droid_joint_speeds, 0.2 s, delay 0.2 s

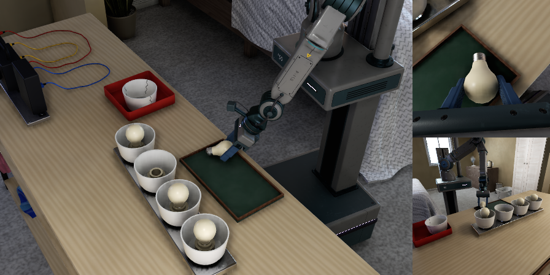R joints -61 56 -28 119 -95 11 -9, 507 184 29, 50 -29 -82, -51 -86 -1, 54. Torso joints 591. Camera 1050 1221 1087, -32 -69 -65, -91 42 0

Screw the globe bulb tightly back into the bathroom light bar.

[-0.04, -0.23, -0.10, 0.07, 0.66, -0.09, -0.67, 0.54, 0.002]
